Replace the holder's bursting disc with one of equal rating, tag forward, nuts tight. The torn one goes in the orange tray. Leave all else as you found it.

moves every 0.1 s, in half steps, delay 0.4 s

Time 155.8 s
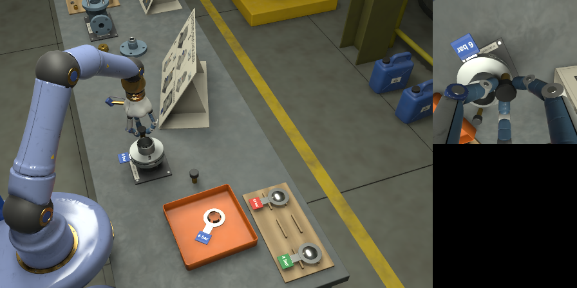C546 R433769523499600500566501575025t500481647i519510646m481510646e406661461

R506500500499614499500
R504498499499614499500
R504498499500614497500
R504500499501612499500
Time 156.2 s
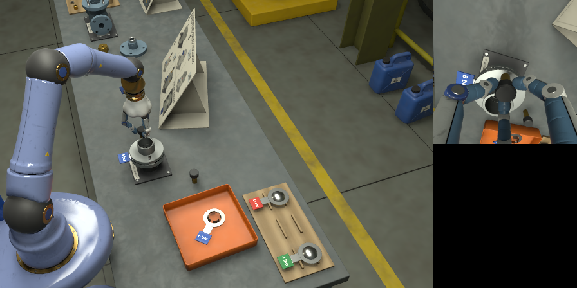C546 R433769523499600500600501501025t500481647i518510646m481510646e400662464

R503500497500612500500
R503498497500614500500t500518491i481491490m521490489
R503498497499614499500
R501498499499606499500
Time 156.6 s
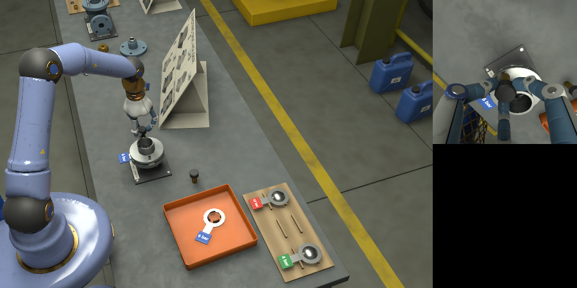C546 R433769524499600500567501426025t500481647i518510645m480510646e394663467

R501498499500566500500
R501498499500524500500
hold
hold
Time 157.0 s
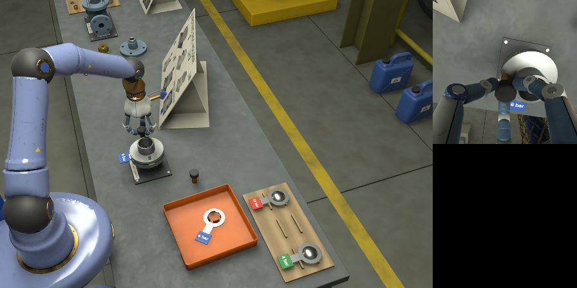C546 R434769524500600501490501400025t500481646i518510645m480510646e389665469

Rt500513494i485492493m516492492
R500500497500500500500t500505498i495497498m506497498
Rt500499500i501500500m500501500
Rt500499500i501501500m499501500
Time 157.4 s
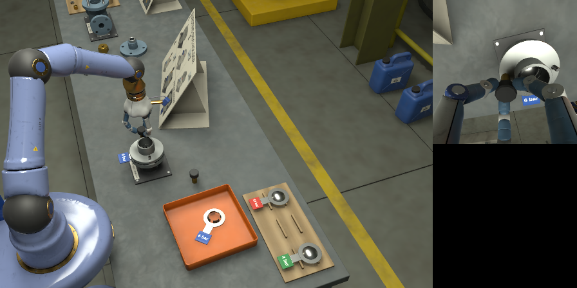C546 R434769523500600500462500408027t500480647i519511646m479510646e386666471

Rt500499500i501501500m499501500
Rt500498500i502501500m499501500
Rt500493499i505503500m496503500
Rt500492499m496503500
Rt500495500
Rm500501500
R500498500500492500500
R500498500500454500500e506496497
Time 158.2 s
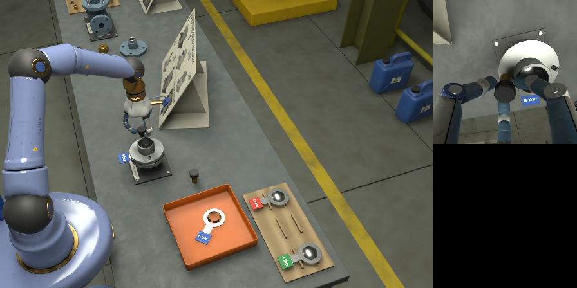C546 R434770523500600500462500408034t500476647i522512646m477512646e386666471

R500500500500412500500
R500500500500390500500i500500501
R501498499500388500500
R501498499500388500500
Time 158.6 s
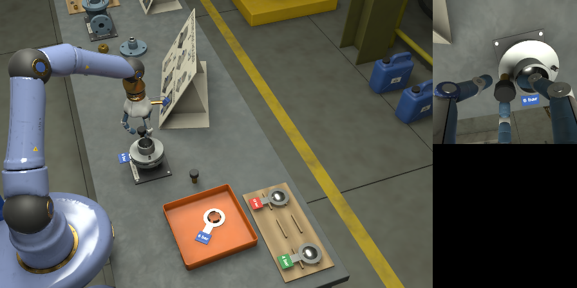C546 R434769523500600500464500407042t500471647i525514646m475514646e387666471

R500498500501386501500
R500498500501386501500
R500498500500388500500
R500500500500388500500
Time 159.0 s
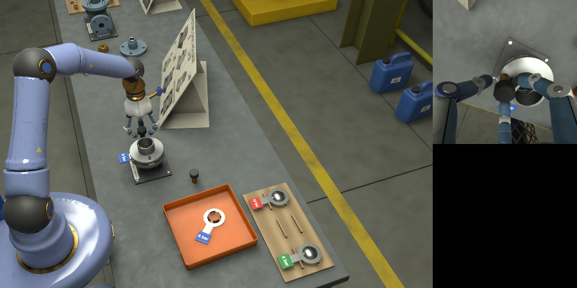C546 R434769523500600500535500406042t500471647i525514647m475514646e391664468

R500500500499388501500
R501498499499388501500
R500498500500388500500
R500498500501386501500
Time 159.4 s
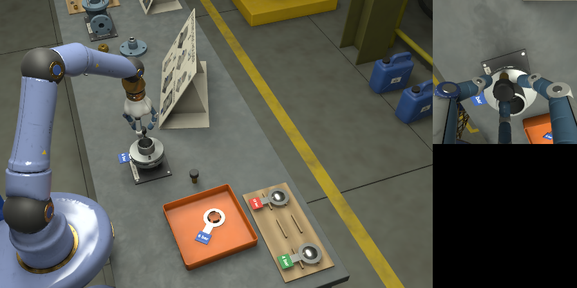C546 R434769523500600501593500463042t500471647i525514647m475514646e398662465

R500500500500386503500
R500500500499388501500e520500492
R500500500500388500500
R500498500500388500500
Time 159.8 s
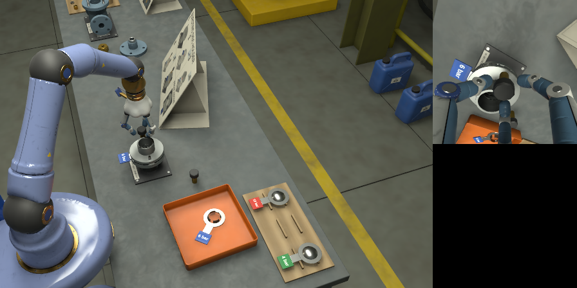C546 R434769523500600500590500544042t500471647i525514647m475514646e404661462

R501498499499388501500
R500500500499388501500
R499500501500386500500
R500498500501388501500
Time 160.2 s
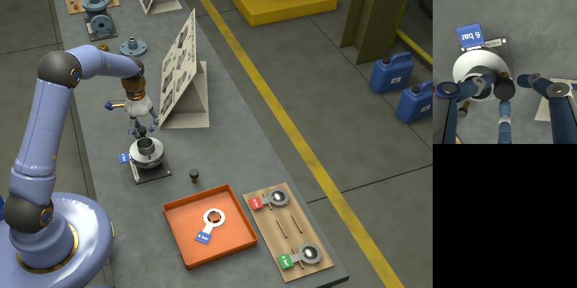C546 R434769524500600500526500596042t500471647i525514647m475514646e409661460

R500498500500388503500
R500500500500388500500
R499500499500386500500
R499500499499386501500
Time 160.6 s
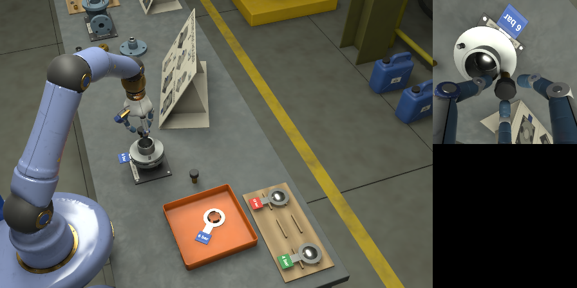C546 R434769524500600500446500584042t500471647i525514647m475514646e415661458

R500500500499388501500
R500500500501388501500
R500498500501388501500
R500498500500388500500
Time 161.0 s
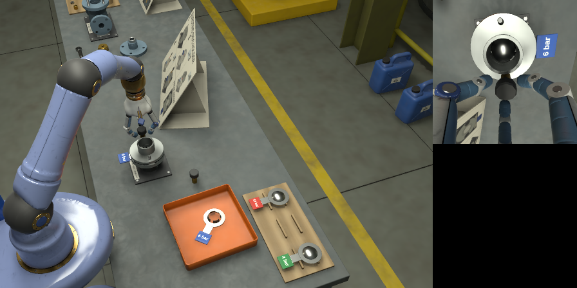C546 R434768524500600500401500516042t500471647i525514647m475514646e421662455

R500500500500396500500e521512494
R500500500500434500500
R499500499500476500500
R500500500
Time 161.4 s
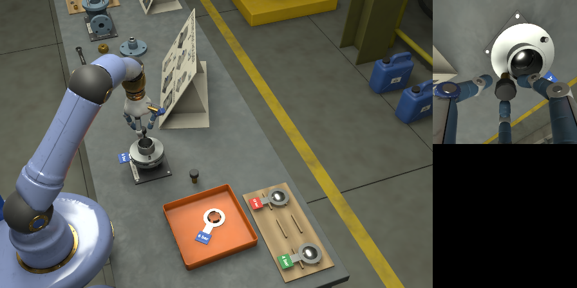C546 R434768524499600500422500438042t500471647i525514647m475514646e428665453

hold
Rt500503500i497498500m502499500
Rt500505500i495497500m504498500
Rt500505500i495497500m504498500
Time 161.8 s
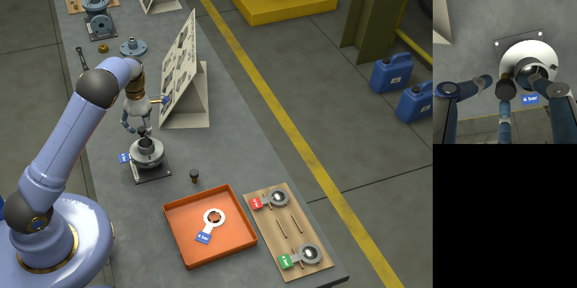C546 R434768524500600500462500408042t500471647i525514647m475514646e431666452

Rt500505500i495497500m504498500
Rt500505500i495497500m504498500
Rt500505500i499499499m504497500
Rt500503500m499500500
Rt500506497i489494495m508495496
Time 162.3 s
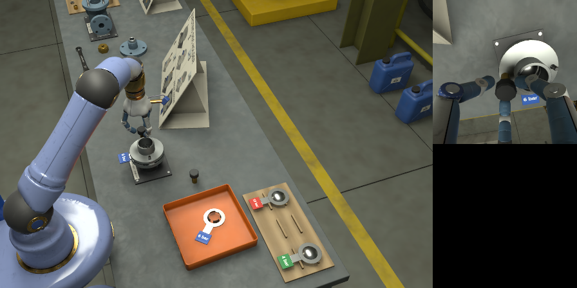C546 R434768524500600500461500408034t500476647i521512647m478513646e431667452

Rt500511494i482490491m515491492
Rt500512494i481490491m517491492
R499498499500506500500t500511495i483490492
R499498499500546500500
R500498500500588500500i483491492
R500498500500608500500t500512495i481491491m516491492
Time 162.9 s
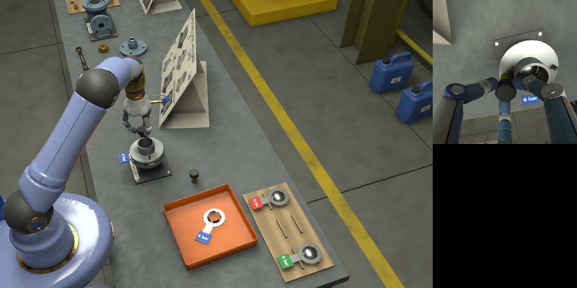C546 R434768524500600500461500408027t500480646i518511647m480511646e431667452

R500498500501614499500t500514494i479490489m518490491
R500500500501614499500t500515492i476489487m520489489
R500498500500612500500t500516492i475489486m521488488
R499498501500612500500
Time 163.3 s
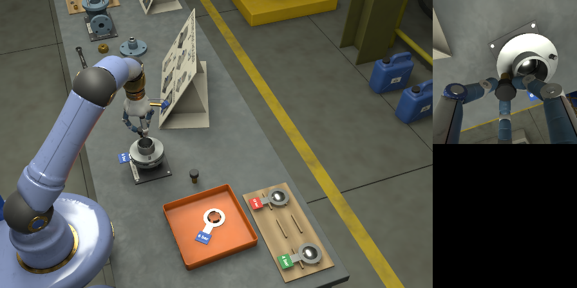C546 R434768524500600500434500425026t500480646i519509647m481511646e428665453

R499498501500614497500
R499498501500614497500
R500500503501614499500
R500498503501612499500
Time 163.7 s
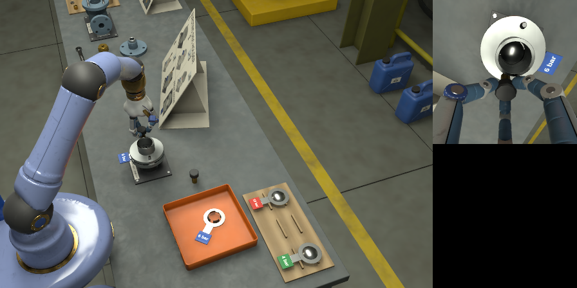C546 R434768523499600500400499499026t500481646i519510647m481511646e423663455

R500498503500612500500
R501500501500614500500e467498514
R503498503501612499500i475490487m520489489
R503498503500612497500
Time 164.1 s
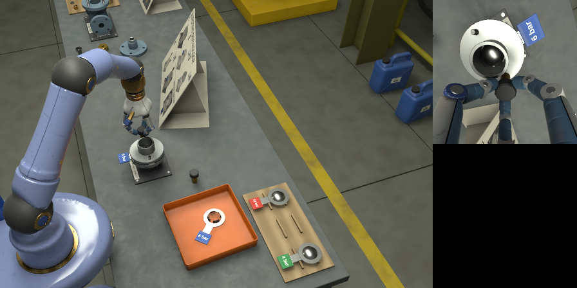C546 R434769523500600500433500574025t500481646i519509647m482511646e416661457

R503500503499612499500
R503500503500612500500
R504500502501614499500
R503500500500614497500i476492488
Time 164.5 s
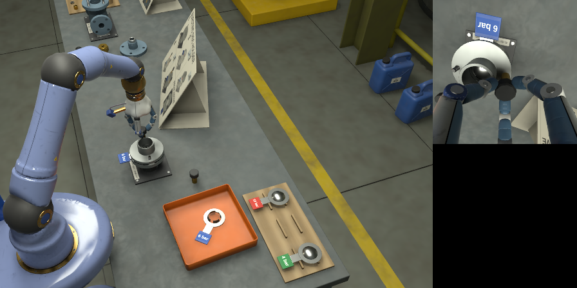C546 R433769523499600500510500600026t500480646i519509647m481510646e410661459

R503500500499612499500
R503500500499612499500
R503500500499614499500
R504500499500612500500
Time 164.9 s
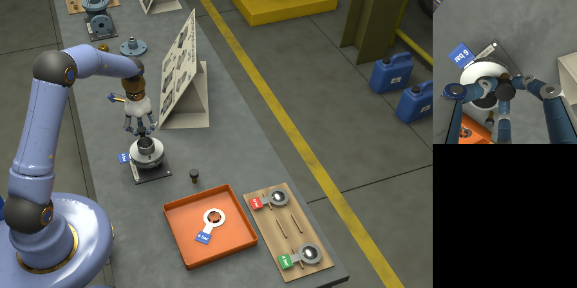C546 R433769523499600501580500559026t500480646i518509646m481510646e405661462

R504500499500612500500
R504500499499612499500t500517492m522490488
R501500499499614499500e464510517
R501500499499614499500
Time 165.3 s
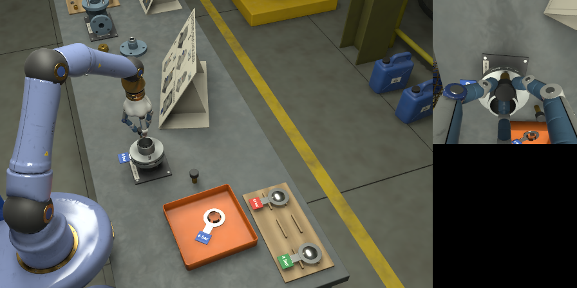C546 R433769524499600500598501480026t500480646i518510646m480510646e399662465

R501500499499612499500
R501500499500612500500
R501500499500606500500i478489488m523490488
R501500499500566500500
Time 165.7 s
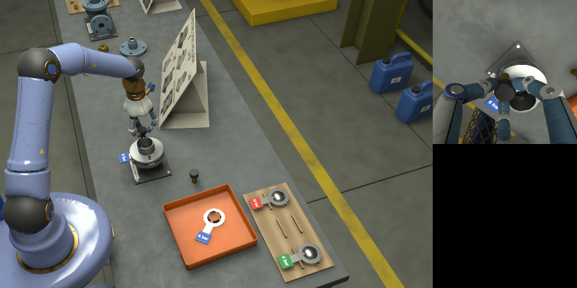C546 R434769524499600500551501414025t500480646i517510646m480510646e393664467

R500500500500524500500
Rt500513494i480491490m520492490
Rt500511495i483493492m517493492
Rt500508496i487495494m513495494
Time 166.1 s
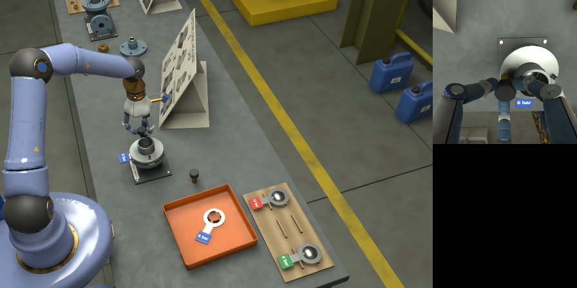C546 R434769523499600500472500404025t500481646i517510647m480510646e387666471

Rt500503499i495498499m505498499
Rt500499500i500499500m499500500
Rt500499500i501500500
Rt500498500i501501500m499501500
Rt500498500i501501500m499501500
Rt500494500i505503500m496503500
Ri505503499m496503500
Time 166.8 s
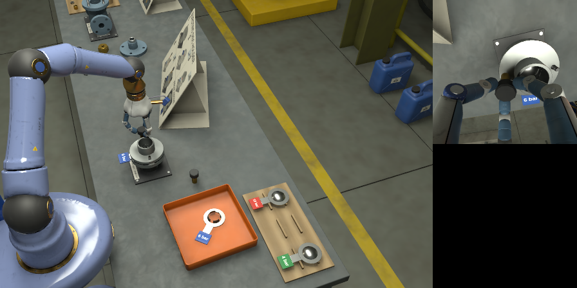C546 R434769523499600500462500408029t500479646i519511647m479512647e386667471

Rt500496500
Rt500498500m500501500
R501498499500492500500m501500500
R501498499500454500500
R499500499500412500500
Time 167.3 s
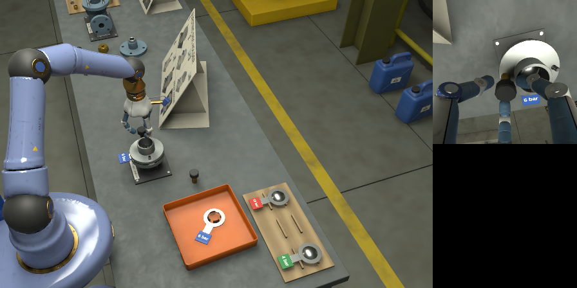C546 R434769524499600500462500408040t500473646i524514647m475514647e386667471

R500500500500392500500
R500498500500388500500
R500498500500388500500i499500500
R500498500500388500500
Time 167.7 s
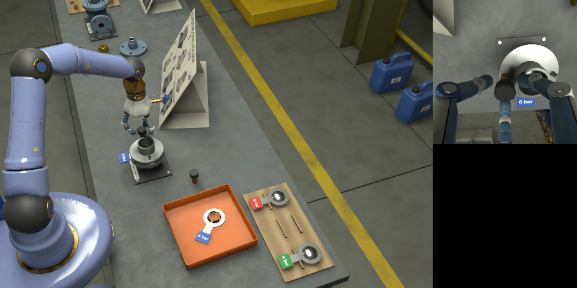C546 R434769523499600500484500401041t500472646i525515646m475515647e387666470

R500500500501386501500
R500498500501386501500
R500498500500388500500e522494488
R500500500500388500500
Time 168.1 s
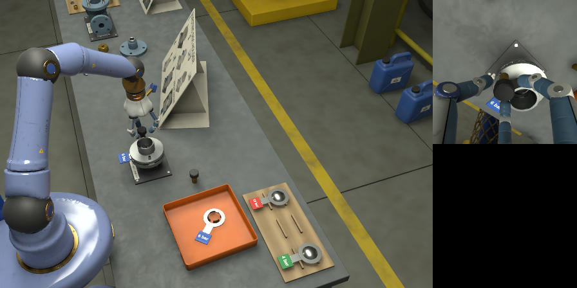C546 R434769523500600500562500422041t500472646i525515646m476515647e393663467

R500500500499388501500
R501498499499388501500
R500498500501388501500
R500500500501386501500
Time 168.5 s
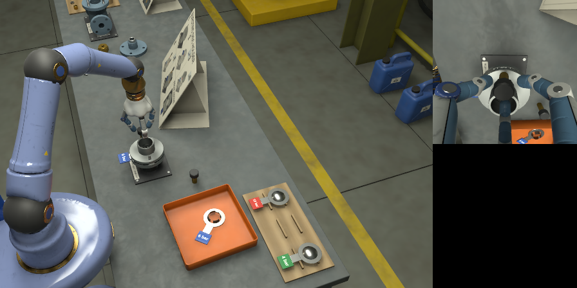C546 R434769524500600500600500494041t500472646i524515646m476515647e399662464

R501500499499388501500
R500500500499388501500
R497500500500388500500
R499498499500388500500
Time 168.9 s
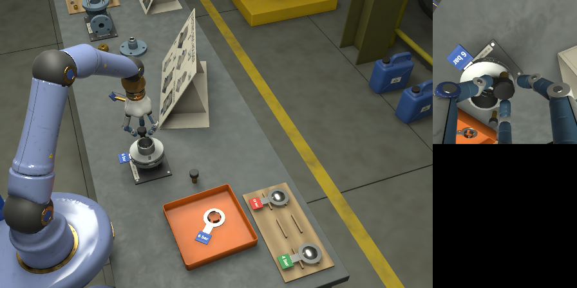C546 R434769524500600501571500570041t500472646i524515646m476515647e405661462

R500498500499388501500
R500500500499386501500e523504492
R500500500501386501500
R500498500501388501500
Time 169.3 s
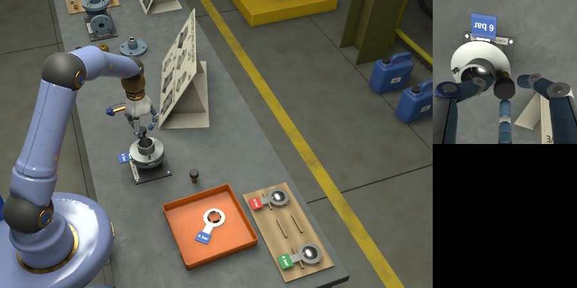C546 R434769524500600500496500600041t500472646i524515646m476515647e411661459

R501498499500388500500
R500500500500388500500
R500500500499386501500
R500500500499388501500
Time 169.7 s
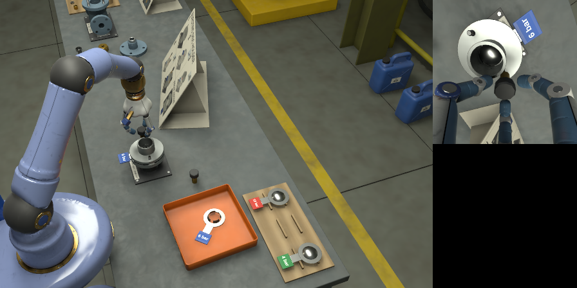C546 R434768524500600501422499563041t500472646i524515646m476515647e416661457

R500500500500388500500
R499500499500386500500
R500500500500388503500
R500500500500396503500
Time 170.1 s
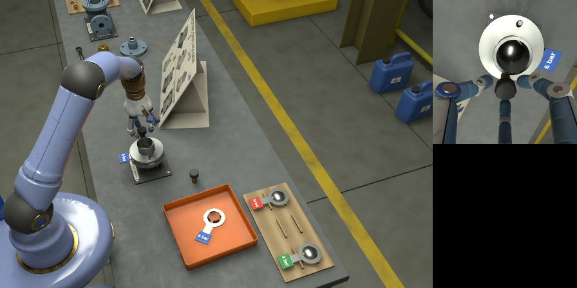C546 R434768524500600500401500485041t500472646i524515646m476515647e423663455

R500500500500434500500
R497500500500476500500
R499498501500496500500
hold
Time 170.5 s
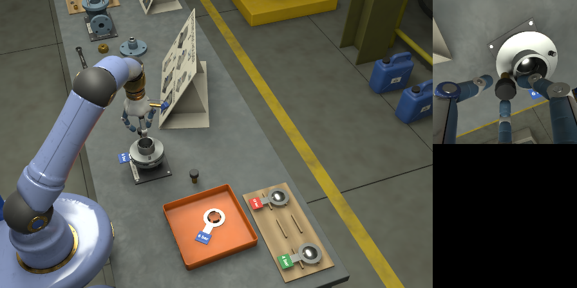C546 R434768524499600500444500417041t500472646i524515646m476515647e429666452

hold
Rt500502500i498498500m503498500
Rt500505500i496497500m505497500
hold
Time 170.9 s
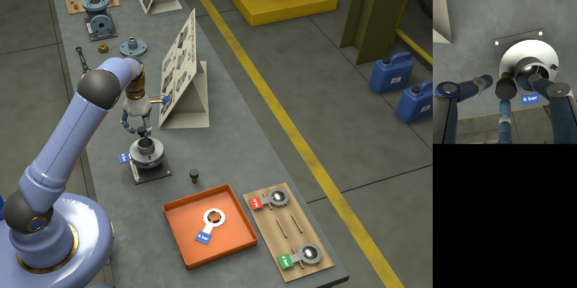C546 R434768524500600500462500407041t500472646i524515646m476515647e432667452

Rt500505500i496498500m505497500
Rt500505500i496498500m505497500
Rt500504500i500499500m500499499
Rt500501500i499499500m502498499
Rt500506497i491495496m511494495
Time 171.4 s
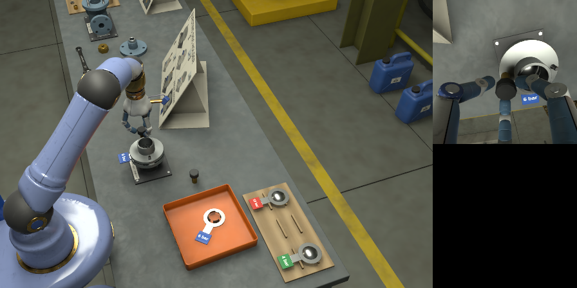C546 R434768524500600500462500408033t500476646i521512646m479512647e431667452

Rt500512494i482490491m519489490
Rt500517492i477487487m524486486
R501500499500508500500m523487487
R501500499500546500500t500513494i481490490m520489489
R501500499501588499500t500510496i484492493m517491492
R500500500501610499500t500512494i482491491m519490490
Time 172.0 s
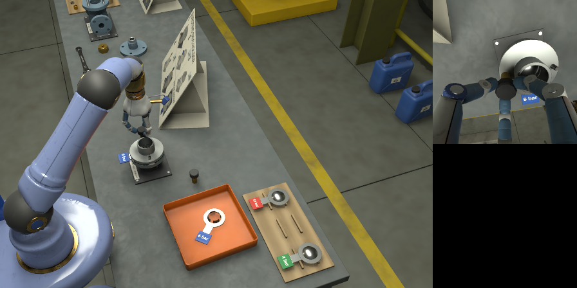C546 R434768524500600500462500408027t500480646i519511646m481511647e431667452

R500500500500614500500t500514493i480490489m521488488e463484513
R500500500500614500500t500516492i478489487m523487487
R500500500499612499500
R500500500499612499500i477490488m522487488
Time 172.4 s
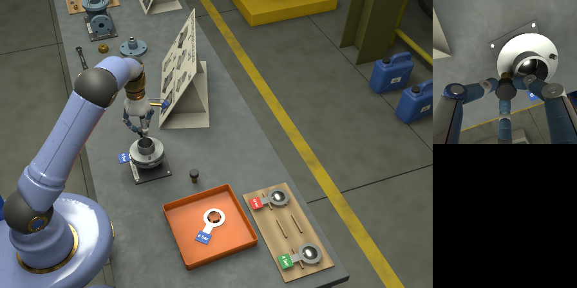C546 R434768524500600500434500425026t500481646i519510646m482511647e429666452

R500500500501612499500
R500500500501614499500
R500500500500614500500
R499500501499614499500
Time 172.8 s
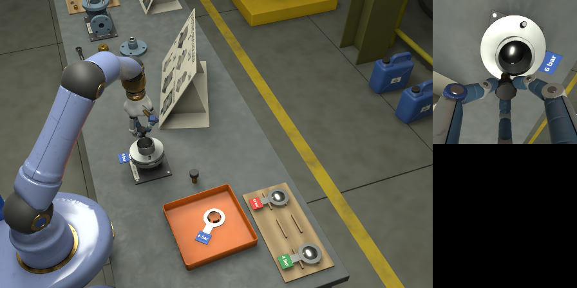C546 R434768524499600500400499499025t500481646i520510646m482511646e422663455

R499500501499612499500
R500500503500612500500
R500500503501612499500
R500500503500612497500i476492488m521488488
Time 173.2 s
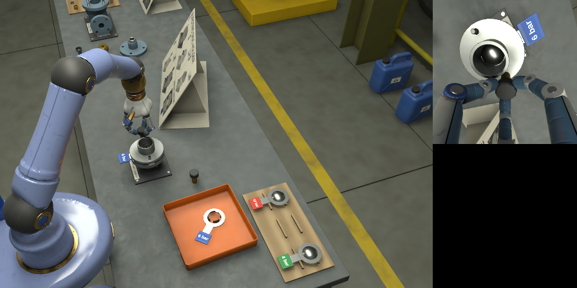C546 R434769523499600500441499581025t500481646i520510646m482511646e415661458

R501500501500612500500
R501500501500614500500
R501500501500614500500
R503500503499612499500
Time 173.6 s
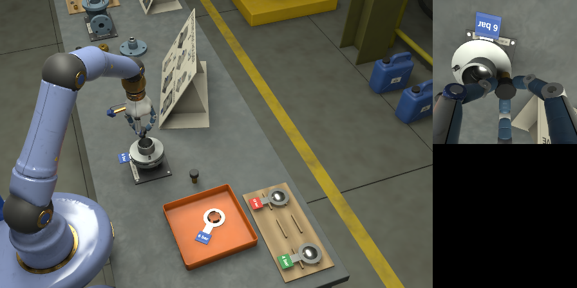C546 R434769523499600500510500600026t500480646i520509646m482510646e410661459

R503500503499612499500e467506517
R503500503501612499500
R503500500501614499500
R503500500499614499500
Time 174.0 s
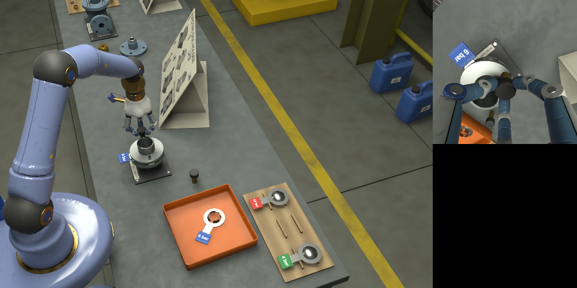C546 R433769523499600500581500559025t500480646i519510646m482510647e405661462

R503500500499612499500i478491488m523490487
R503500500500612500500
R503500500500614500500
R503500500499614499500
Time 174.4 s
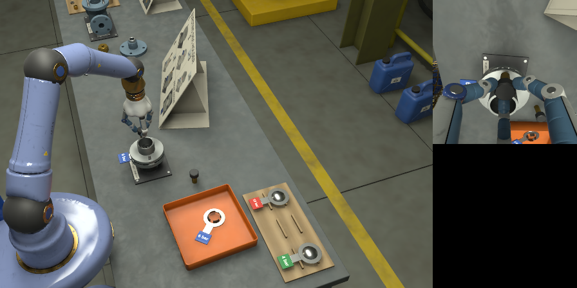C546 R433769523499600501598501480026t500480646i518510646m481509647e399662465

R504500499499614499500
R503500497499612499500
R501500499499604499500
R501500499500566500500
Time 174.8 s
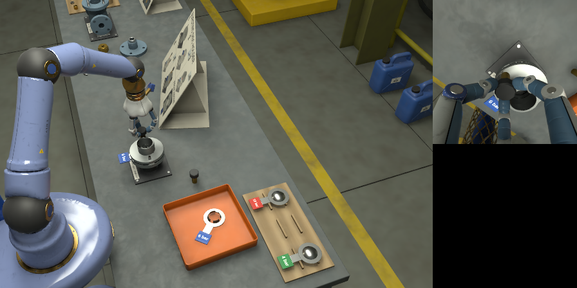C546 R434769524499600500551501414026t500480646i518510646m481510647e393663467

R501500499500526500500
Rt500513494i481492491m521491490e491504505
Rt500515493i479491489m523490488
Rt500516492i478490488m524489487
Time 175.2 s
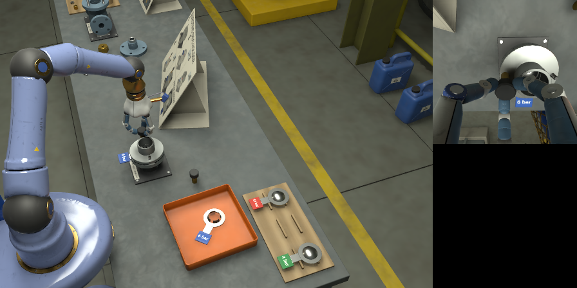C546 R434769523499600500472500404026t500481646i518511646m481510647e387666470

Rt500510495i485494493m516493492
Rt500503499i495498498m506498498
Rt500499500i501500500m499500500
Rt500499500i501501500m499501500
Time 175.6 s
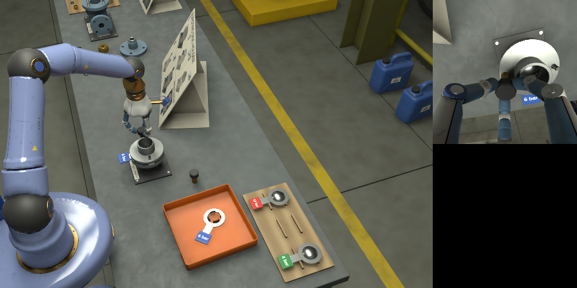C546 R434769524499600500461500408026t500481646i518511646m481510647e386667471

Rt500498500i501501500m499501500
Rt500498500i502501500m499501500
Rt500495500i505502500m496503500
Rt500495500i504502500m496503499
Rt500496500m498502499
hold
R500500500500492500500
R500500500500454500500t500499500
